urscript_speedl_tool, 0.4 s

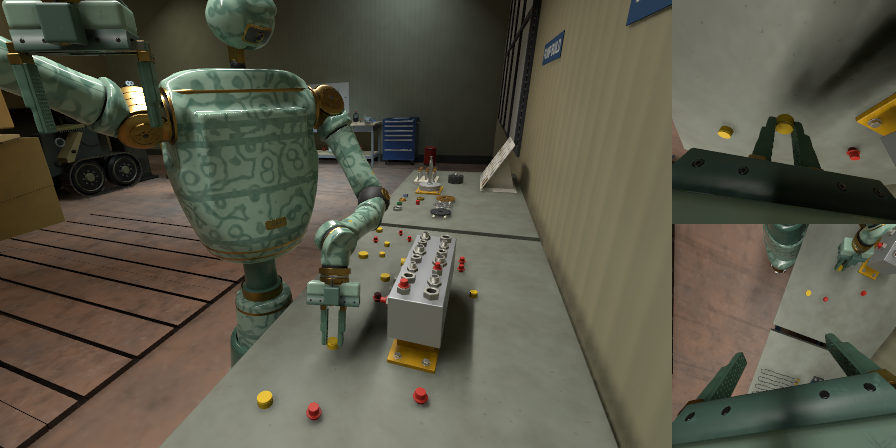R -286 12 434, 0 100 0, 98 0 21, 110. L -26 479 600, -7 91 -41, 99 2 -12, 23. Base. Camera 1395, -1 34 94, 100 4 0

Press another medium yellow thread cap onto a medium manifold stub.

speedl(in_tool([0.000, 0.000, 0.000, 0.00, 0.00, 0.00]), a=5) # right
rq_move(0) # right
speedl(in_tool([-0.075, 0.042, -0.208, 0.01, -0.01, 0.02]), a=5) # left
rq_move(255) # left
set_base([0.000, 0.000, 0.000])
